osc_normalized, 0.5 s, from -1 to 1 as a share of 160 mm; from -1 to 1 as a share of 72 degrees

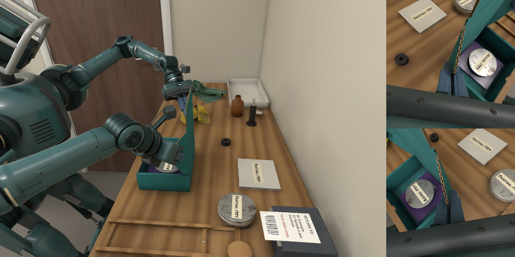R 545 -123 154, 40 58 -71, 84 -55 2, 2. L 544 129 153, 40 -59 -70, -84 -54 -2, 2. Base. Camera 635 -630 539, -8 86 -50, 100 8 -2

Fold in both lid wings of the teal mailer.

[-0.070, 0.064, -0.005, 0.012, -0.025, -0.283, 0.93, -0.083, -0.063, -0.010, -0.007, -0.016, 0.278, 0.94, 0.000, 0.000, 0.000]
